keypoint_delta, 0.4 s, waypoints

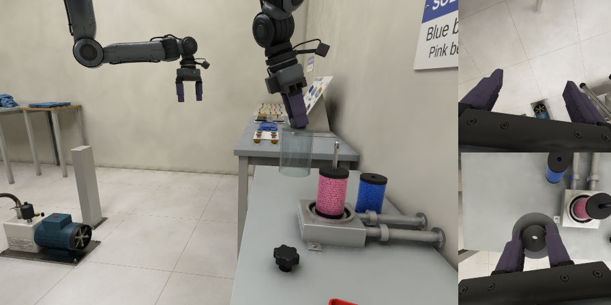R 162 89 606, 33 94 2, 8 0 -100, 34. L -166 77 1130, 4 100 -4, -63 -1 -78, 94. Base. Camera 297, 0 27 96, 100 0 0

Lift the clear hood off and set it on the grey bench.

R496569507503499469500499538 L500500500
